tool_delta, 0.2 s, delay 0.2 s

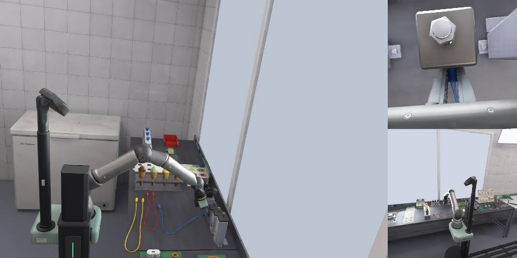R 222 1134 1642, 36 93 6, 17 0 -99, 12. Base. Camera 1188, 5 35 94, 99 -13 0

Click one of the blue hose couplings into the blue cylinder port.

R500500500500500500520 B500500500
